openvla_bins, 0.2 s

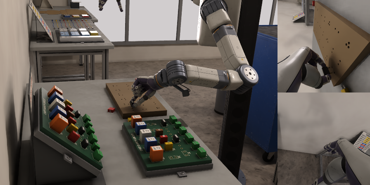R -152 -458 1888, -4 94 34, -99 -9 15, 96, tips 15 -12 123, 21 106 124, 4 106 125, -13 107 122, -28 104 102. L -19 39 1355, -70 71 6, 27 34 -90, 11, tips 17 -29 125, 15 -66 125, 6 -44 65, -10 -42 57, -22 -41 52. Base. Camera 554, 4 -94 -35

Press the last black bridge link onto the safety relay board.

128 128 128 128 128 128 255 128 128 128 128 128 128 128 128 128 128 128 128 128 128 128 129 130 128 124 129 129 0 128 128 128 128 128 128 128 128 128 128 128 128 128 128 128 128 128 128
